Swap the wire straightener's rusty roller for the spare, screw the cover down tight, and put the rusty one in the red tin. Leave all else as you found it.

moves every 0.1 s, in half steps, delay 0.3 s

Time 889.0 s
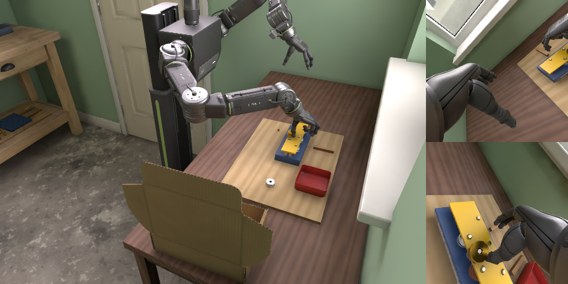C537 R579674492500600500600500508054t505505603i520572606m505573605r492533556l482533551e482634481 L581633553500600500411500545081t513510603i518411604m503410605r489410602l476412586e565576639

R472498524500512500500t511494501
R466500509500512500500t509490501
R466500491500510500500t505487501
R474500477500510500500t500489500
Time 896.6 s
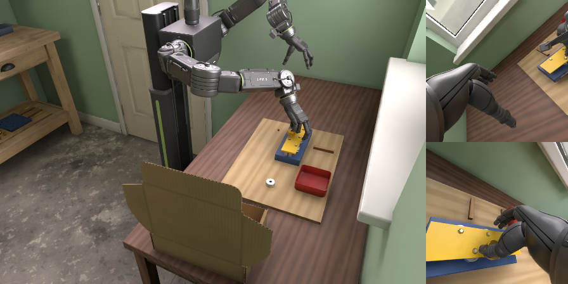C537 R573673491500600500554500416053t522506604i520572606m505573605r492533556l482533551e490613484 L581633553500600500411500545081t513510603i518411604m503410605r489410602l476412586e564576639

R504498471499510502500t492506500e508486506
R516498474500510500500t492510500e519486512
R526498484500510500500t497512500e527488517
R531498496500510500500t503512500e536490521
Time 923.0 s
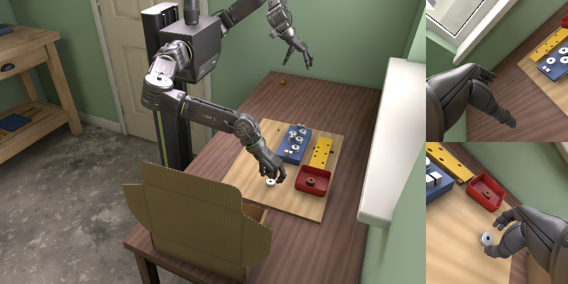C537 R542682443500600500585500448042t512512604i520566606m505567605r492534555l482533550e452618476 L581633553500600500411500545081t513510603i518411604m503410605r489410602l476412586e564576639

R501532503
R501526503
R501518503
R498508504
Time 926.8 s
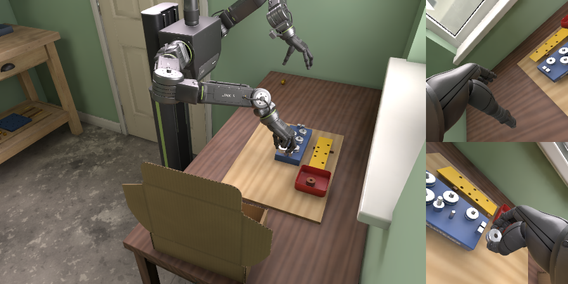C537 R557672471500600500588500452022t512522604i520555605m504557605r492536547l482535543e461614476 L581633553500600500411500545081t513510603i518411604m503410605r489410602l476412586e564576639

R520502544e530496507
R509500523503498499500
hold
hold
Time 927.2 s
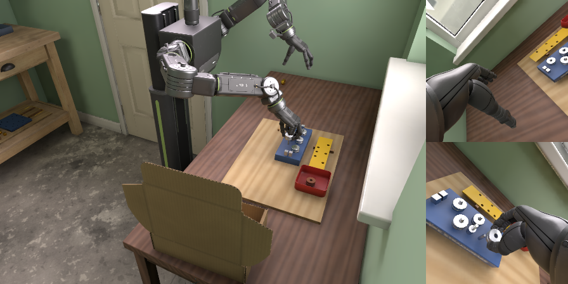C537 R565672487500600499589500455022t512522604i520555605m504557605r492536547l482535543e471610478 L581633553500600500411500545081t513510603i518411604m503410605r489410602l476412586e564576639

hold
R500502500
R502506501
R501510503
R499510502
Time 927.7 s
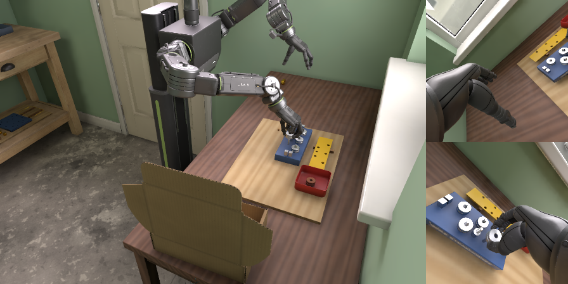C537 R566672488500600501590500455022t512522604i520555605m504557605r492536547l482535543e473610479 L581633553500600500411500545081t513510603i518411604m503410605r489410602l476412586e564576639

R498510504
R499508502
hold
R499502502
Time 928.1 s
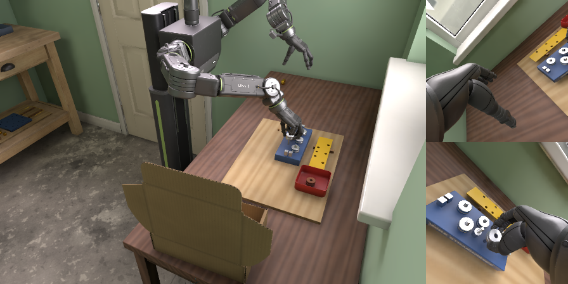C537 R566674488500600501590500456022t512522604i520555605m504557605r492536547l482535543e474611479 L581633553500600500411500545081t513510603i518411604m503410605r489410602l476412586e564576639

hold
hold
hold
R499506502
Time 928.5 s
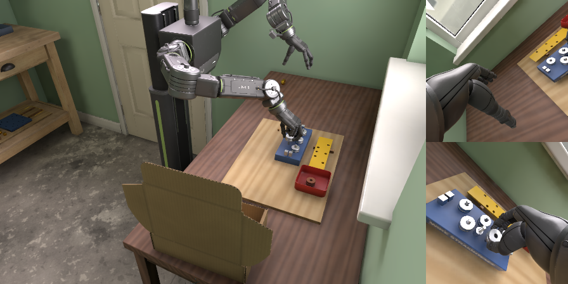C537 R566675488500600501590500455022t512521604i520555605m504557605r492536547l482535543e474612479 L581633553500600500411500545081t513510603i518411604m503410605r489410602l476412586e564576639

R499516502
R499522502
R499522502
R499518502
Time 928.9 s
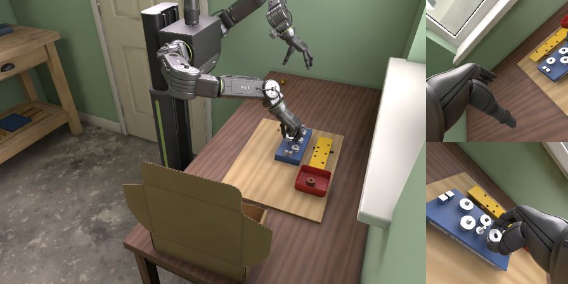C537 R566675488500600501590500455022t512521604i520555605m504557605r492536547l482535543e474612479 L581633553500600500411500545081t513510603i518411604m503410605r489410602l476412586e564576639

R499512502t502517495i498490497m501494498
Rt501506499i499497499m500498499
Rt500499500i500501500m500501500
Rt500499500i500501500m499501500
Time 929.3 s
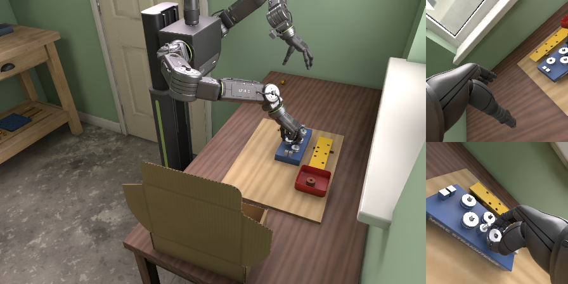C537 R566679488500600501590500456022t512521604i520555605m504556605r492536547l482535543e475614479 L581633553500600500411500545081t513510603i518411604m503410605r489410602l476412586e564576639

Rt500499500i500502500m500502500
Rt500498500i500502500m500503500
Rt500495500i500507500m500506500r500499501l500500501
Rt500494500i500507500m500507501r500497503l501498502
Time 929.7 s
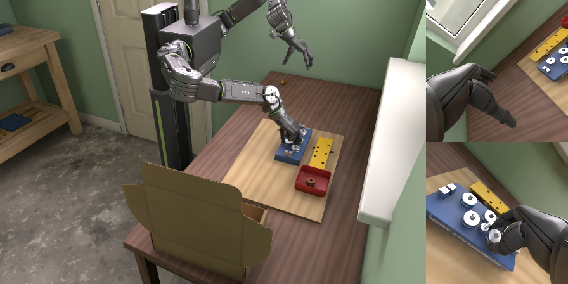C537 R566680488500600501590500455026t512519605i520557606m504558605r492536547l482535543e475614479 L581633553500600500411500545081t513510603i518411604m503410605r489410602l476412586e564576639

Rt500496500r500499505l500498504
Rt500499500m501501500r500499504l500499503
Ri500502500l500500502
Rr500501503l500500501
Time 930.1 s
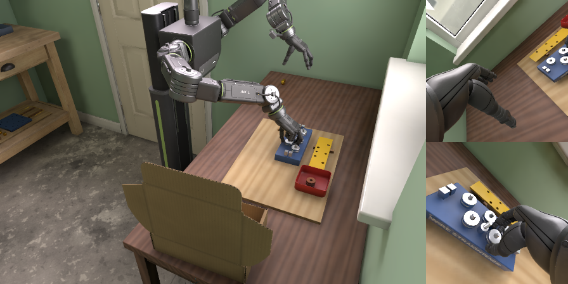C537 R566680488500600501590500455035t512515605i520562606m504563605r492534548l482534544e475614479 L581633553500600500411500545081t513510603i518411604m503410605r489410602l476412586e564576639

Rr500501503l500500501
Rl500500501
Rl500500501
Ri500501499r500499501l500500501
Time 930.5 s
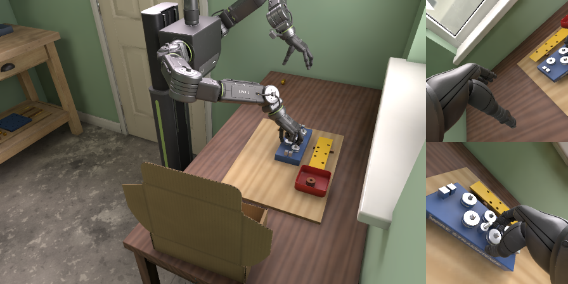C537 R566680488500600501590500455038t512514605i520565606m505565605r492534552l482533547e475614479 L581633553500600500411500545081t513510603i518411604m503410605r489410602l476412586e564576639

R498496504t500498500i500503499m500503500l501500502
R498476504t500492500i500510499m500508500
R504454502t500487500i499517499m500513500
R526444493t500488500i499518499m500512500l500500501
R554450483i500509500m500507500e544476516
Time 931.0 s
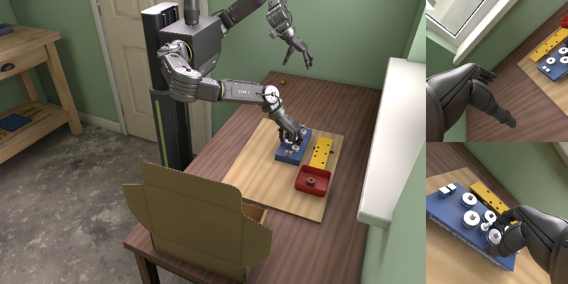C537 R566680488500600501590500455040t512513605i520566605m505566605r492534555l482533549e475614479 L581633553500600500411500545081t513510603i518411604m503410605r489410602l476412586e564576639

R579476474i501499501e573490525
R595500469e587502532 L501500503
R599522466i500496501
R594534468
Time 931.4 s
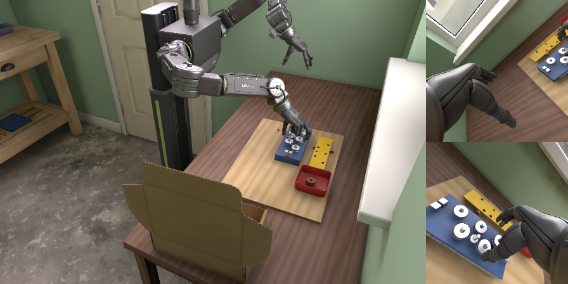C537 R571672486500600501590501456068t512500605i519584604m505579605r492534555l482533550e477611479 L581633553500600500411500545081t513510603i518411604m503410605r489410602l476412586e564576639

R577540475i500499500
R558540481
R532528490
hold
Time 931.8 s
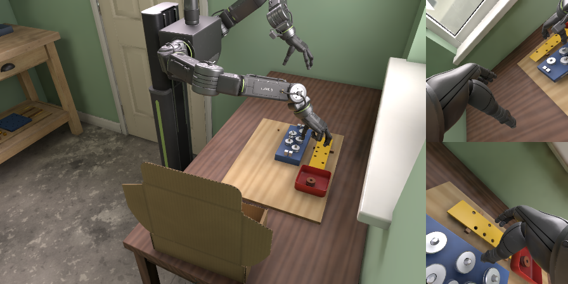C537 R588676480499600501590502456067t512500605i520579605m505579605r492534555l482533550e492613485 L581633553500600500411500545081t513510603i518411604m503410605r489410602l476412586e564576639

R502502501496498498500
hold
R499498502498500499500
hold
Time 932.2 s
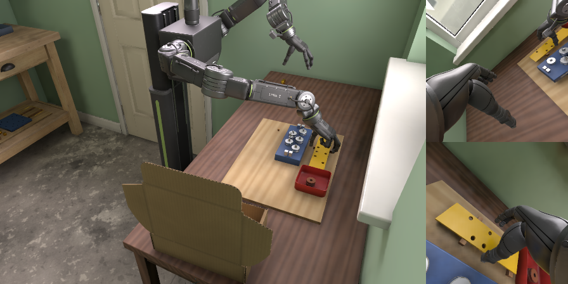C537 R594680478500600501590501456067t512500605i520579605m505579605r492534555l482533550e499618489 L581633553500600500411500545081t513510603i518411604m503410605r489410602l476412586e564576639

hold
R498514504
R496528503
R496534503
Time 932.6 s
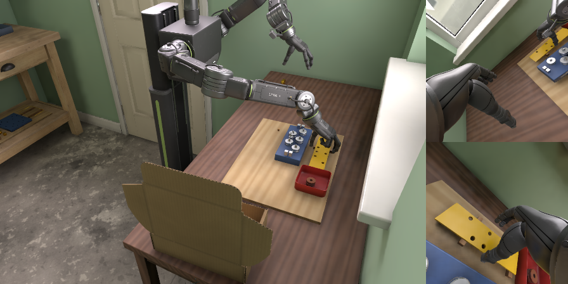C537 R594680478500600500590500456067t512500605i520579605m505579605r492534555l482533550e499618489 L581633553500600500411500545081t513510603i518411604m503410605r489410602l476412586e564576639

R499528502
R499518502
R498510504
hold
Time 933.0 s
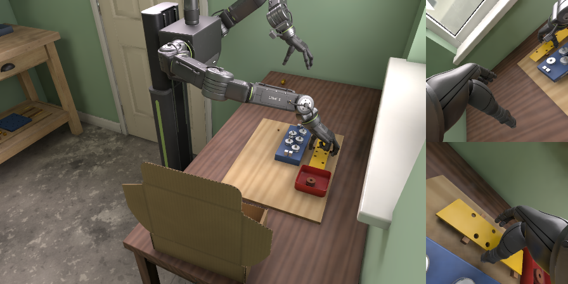C537 R594685478500600500590500456067t512500605i520579605m505579605r492534555l482533550e500621490 L581633553500600500411500545081t513510603i518411604m503410605r489410602l476412586e564576639

R498500504
hold
Rt501501500i500497500m500497500
Rt501507500i500491500m500492500
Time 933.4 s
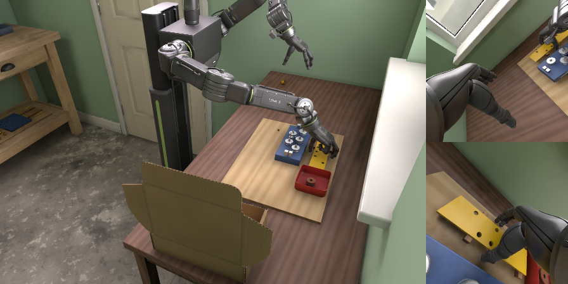C537 R594687478500600500590500456067t512500605i520579605m505579605r492534555l482533550e500621490 L581633553500600500411500545081t513510603i518411604m503410605r489410602l476412586e564576639

Rt500510500i500488500m500488500
Rt500510500i500488500m500488500
Rt500510500i500495500m500495500
Rt500503500i500498500
Rt501516498i499494499m500494498r500500498l500500498
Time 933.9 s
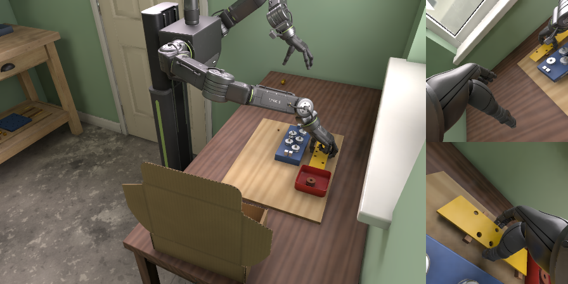C537 R594687478500600500590500456050t513507605i520569605m505570605r492534555l482533550e500622490 L581633553500600500411500545081t513510603i518411604m503410605r489410602l476412586e564576639

Rt502527495i499487498m499488496
Rt502530494i499485498m499486496r500500497l501500498
Rt502531493i499483497m499484496l501500498
Rm500483496r500500498
Rr500500498l500500498
Ri498483497m500484496r500500498l500500498
hold
R497492501r499500498l500500498
R496468503e502480501
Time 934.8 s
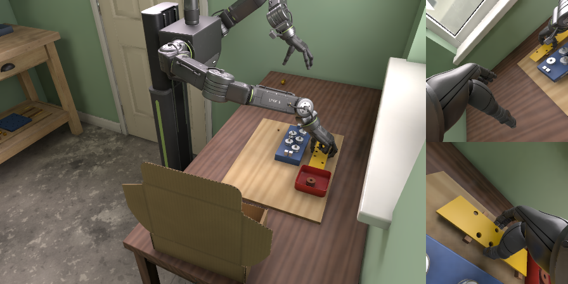C537 R594687478500600500590500456046t513509605i520567605m505567605r492533551l482533546e500622490 L581633553500600500411500545081t513510603i518411604m503410605r489410602l476412586e564576639

R489440508
R467416524r500501499l500501499
R438412540
R414430556
R401456563e420460467
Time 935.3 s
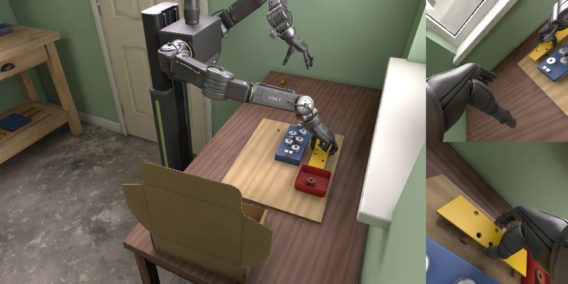C537 R593681479500600500590500456046t513509605i520567605m505567605r492533549l482533544e498616488 L581633553500600500411500545081t513510603i518411604m503410605r489410602l476412586e564576639

R409484561r500501499l500501499
R429498549
R458504532
hold
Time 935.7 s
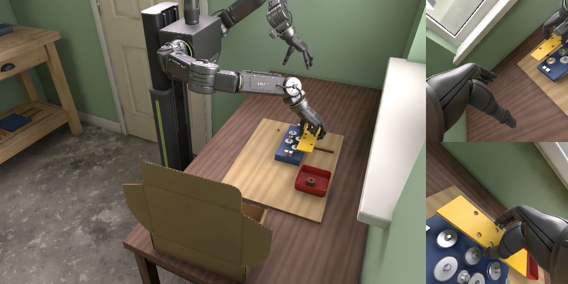C537 R582670486501600499590499456046t513509605i520567605m505567605r492534548l482534544e487610483 L581633553500600500411500545081t513510603i518411604m503410605r489410602l476412586e564576639

hold
Rr500501499
hold
hold
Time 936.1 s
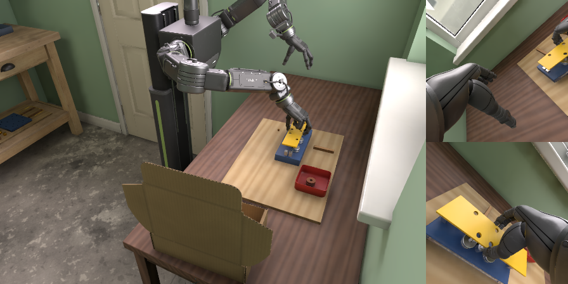C537 R573671492501600500590499456046t513509605i520567605m505567605r492535547l482535543e480609481 L581633553500600500411500545081t513510603i518411604m503410605r489410602l476412586e564576639

R499502502502500501500
R500506500
R500510500
R499510502
R499510502
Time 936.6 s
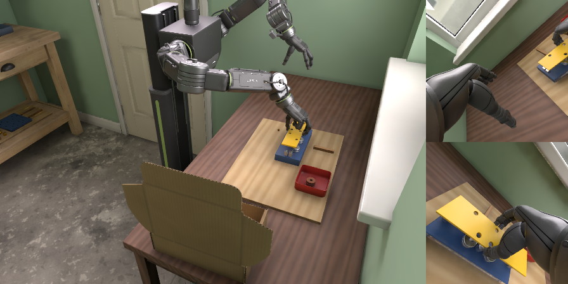C537 R573671493500600501590500456046t513509605i520567605m505567605r492536547l482535543e481609481 L581633553500600500411500545081t513510603i518411604m503410605r489410602l476412586e564576639

R498508504
hold
hold
hold
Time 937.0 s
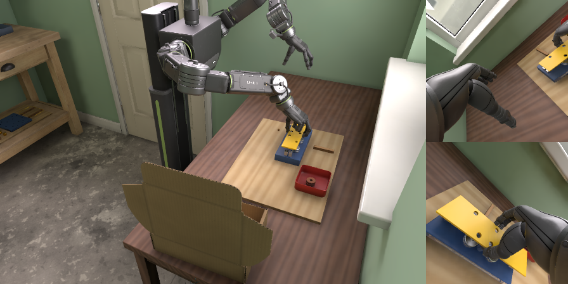C537 R573673492500600501590501456046t513509605i520567605m505567605r492536547l482535543e481610481 L581633553500600500411500545081t513510603i518411604m503410605r489410602l476412586e564576639

R499504502
R499510502
R499514502
R499512502
R499510502
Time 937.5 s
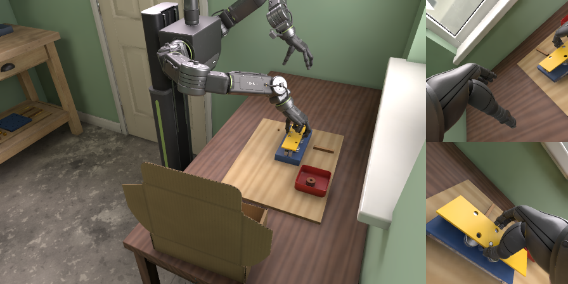C537 R573675492500600501590501456046t513509605i520567605m505567605r492536547l482535543e481611481 L581633553500600500411500545081t513510603i518411604m503410605r489410602l476412586e564576639

R499508502t500524495i499488498m500488497
Rt500508500i500496500m500496500
Rt500499500i500501500m500501500
Ri500502500m500502500
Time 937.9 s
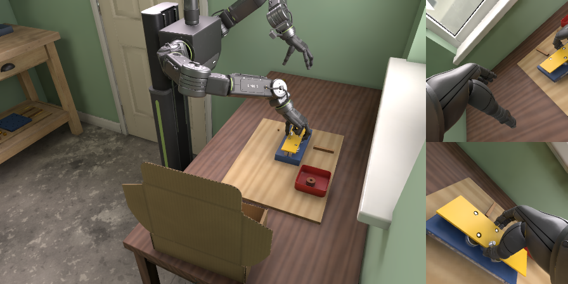C537 R573677492500600501590501456046t513508605i520567605m505567605r492536547l482535543e482612481 L581633553500600500411500545081t513510603i518411604m503410605r489410602l476412586e564576639

R496502503501500503500t500499500i500502500m500503500
R496502503t500499500i500502500m500503501
Rt500496500i500505500m500507501r500499501l500500501
R499502502t500494500i500508500m500511501
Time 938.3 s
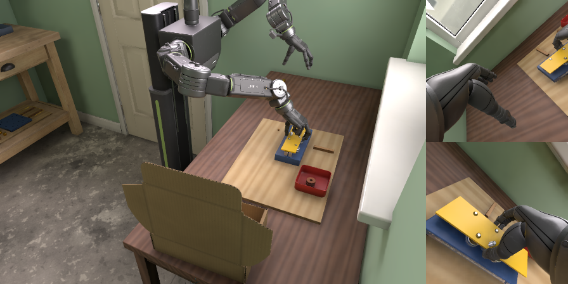C537 R573677492500600501590500456050t513506605i520569605m505568605r492536547l482535543e482612481 L581633553500600500411500545081t513510603i518411604m503410605r489410602l476412586e564576639

Rt500496500m500513501r500499505l500498504
Rm500506500r500499504l500499503
Rm500500499l501499505
Rm500497500r500499504l501499503
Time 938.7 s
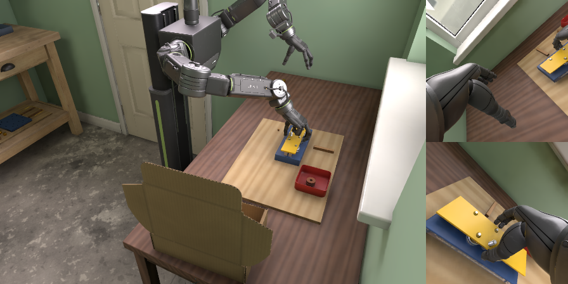C537 R573678492499600501590501456064t513501605i520577605m505579606r492535548l481535544e482612481 L581633553500600500411500545081t513510603i518411604m503410605r489410602l476412586e564576639

Rm500498500l501499503
Rr500500503
Rt500501500l500500501
hold
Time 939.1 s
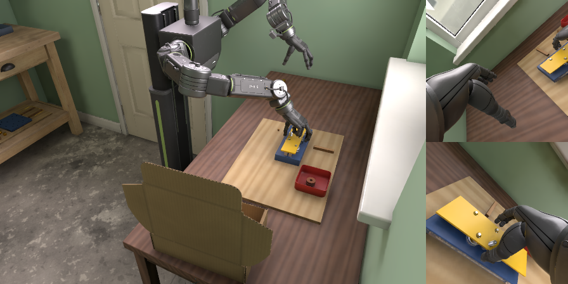C537 R573678492499600501590501456065t513500605i520578605m505578605r492534553l482533548e482612481 L581633553500600500411500545081t513510603i518411604m503410605r489410602l476412586e564576639

R499494502
R498470504498500499500
R495442502
R475424496499500497500e467470494
R448424486t500502500i500497500m500497500e443470488
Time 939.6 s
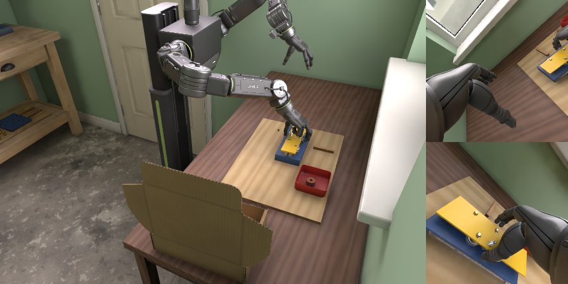C537 R573677492499600501590501456064t513501605i520578605m505578605r492534555l482533550e482612481 L581633553500600500411500545081t513510603i518411604m503410605r489410602l476412586e564576639

R415442476t500507500i500495500m500492500
R388464464500498500500t500509500i500495500m500495500
R374482456t500504500i500495500m500495500
R369488454499496502500t500503500i500495500m500496500
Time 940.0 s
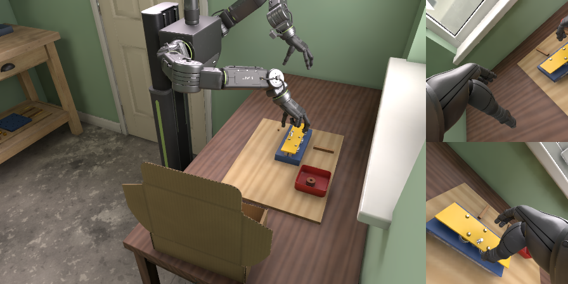C537 R566664490501600500590500456059t513503605i520575605m505575605r492534555l482533550e472607479 L581633553500600500411500545081t513510603i518411604m503410605r489410602l476412586e564576639

R368488455i500499500m500498500
R368488455501496503500t500512499i500495500m500494499r500500499l500500499
R368488455501496503500t500502500i500498500m500498500r500500501l500500501
R368486458t500509499i500493500m500494499r499500500l500500499
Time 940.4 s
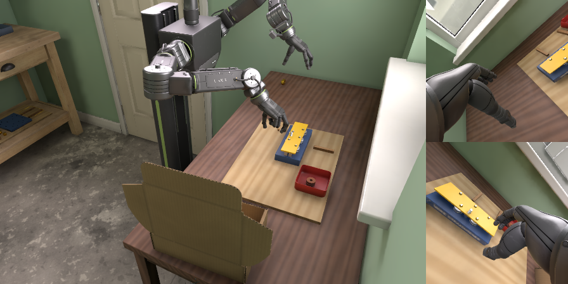C537 R544661482501600500590499457048t513509605i520570605m505569605r492534555l482533550e448612477 L581633553500600500411500545081t513510603i518411604m503410605r489410602l476412586e565576639

R368480463499506502500t500496500i500501500m500501500r500500501l500500501
R367472469499516502500i500501500e391572553
R366466475501522503500e401568559
R367464478501524503500e410552564
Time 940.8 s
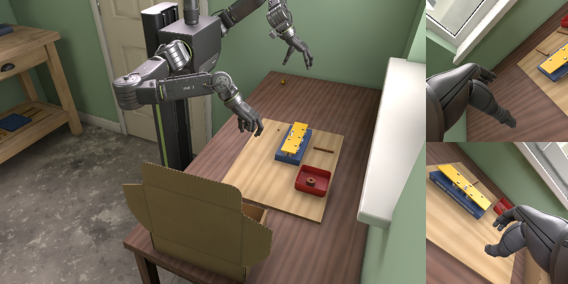C537 R524659475501600500591499459036t513516604i520565605m505565605r492534555l482533550e430620480 L581633553500600500411500545081t513510603i518411604m503410605r489410602l476412586e565576639

R365464477501526503500e414528570
R366464475501526503500e416508574
R365464474501526503500e414490582
R365464477501524503500e419476586
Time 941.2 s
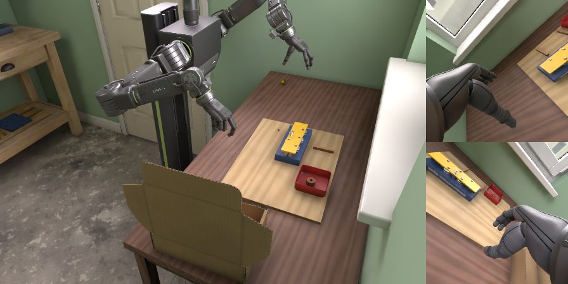C537 R498653470501600500584499446043t513511604i520567605m505567605r492534556l482533550e407633494 L581633553500600500411500545081t513510603i518411604m503410605r489410602l476412586e565576639

R365464477501526503500e426458590
R365462477499526502500e432448595
R366462475499526502500e437434598
R374462477499524502500e453430593
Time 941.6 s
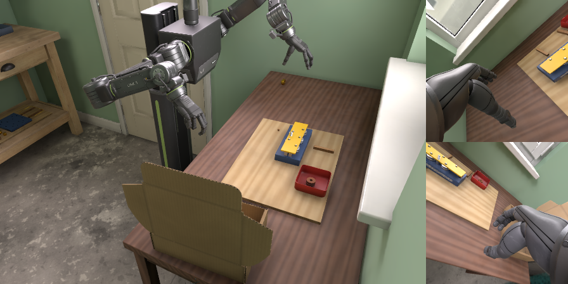C537 R478648466501600500576499436043t513511604i520567605m505567605r492534556l482533550e396632505 L581633553500600500411500545081t513510603i518411604m503410605r489410602l476412586e565576639

R411472485e471450564
R454484494499508502500e488472532
hold
hold
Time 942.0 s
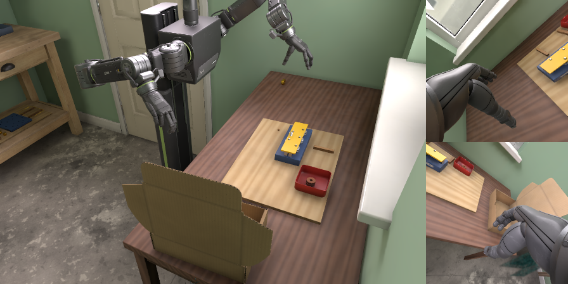C537 R454641462501600500565500424043t513511604i520567605m505567605r492534556l482533550e384620525 L581633553500600500411500545081t513510603i518411604m503410605r489410602l476412586e565576639

hold
R467512503511494506500e498476512
R434524501520488513500e494456524
R410534500529484518500e499436524
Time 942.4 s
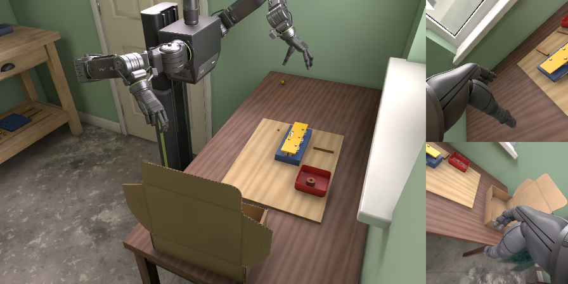C537 R453641461500600500565500424043t513511604i520567605m505567605r492534556l482533550e384619526 L581633553500600500411500545081t513510603i518411604m503410605r489410602l476412586e565576639

R403536499531484518500e506430514
R404538497533484519500e512432504
R404536497531484518500e517434493
R405536500531484518500e522438484
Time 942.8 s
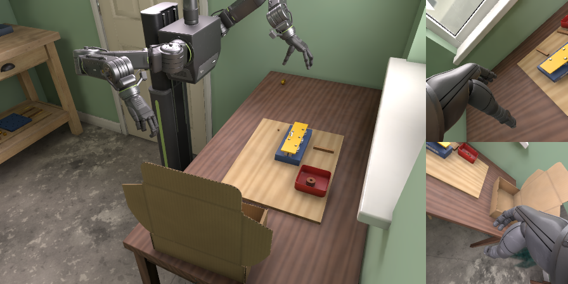C537 R441645461493599512569514429043t513511604i520567605m505567605r492534556l482533550e383613529 L581633553500600500411500545081t513510603i518411604m503410605r489410602l476412586e565576639

R403536499531484518500e526440475
R403538499532482521500e532446465
R410536500530484520500e536454458
R436526501520488513500e527470467
